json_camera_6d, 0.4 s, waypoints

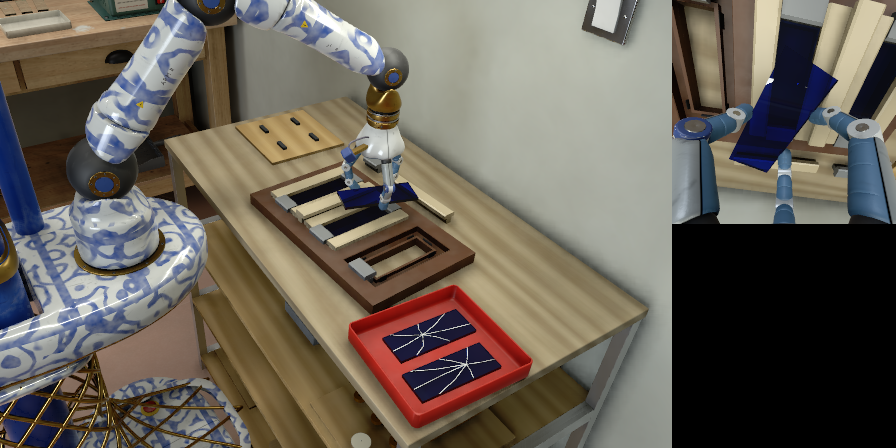R 78 -67 1214, -4 80 60, -28 -59 76, 67, tips 0 -46 146, 33 20 146, -33 20 146. Base. Camera 1592, 3 -80 -59
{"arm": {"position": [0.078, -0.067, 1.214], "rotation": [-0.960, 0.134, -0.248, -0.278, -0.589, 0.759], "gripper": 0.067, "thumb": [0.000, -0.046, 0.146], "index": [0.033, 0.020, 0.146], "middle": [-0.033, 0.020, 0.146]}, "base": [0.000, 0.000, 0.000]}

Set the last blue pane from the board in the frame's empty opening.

{"arm": {"position": [0.112, -0.001, 1.143], "rotation": [-0.823, 0.311, -0.475, -0.566, -0.512, 0.646], "gripper": 0.051, "thumb": [0.000, -0.030, 0.143], "index": [0.030, 0.009, 0.144], "middle": [-0.030, 0.009, 0.144]}, "base": [0.000, 0.000, 0.000]}
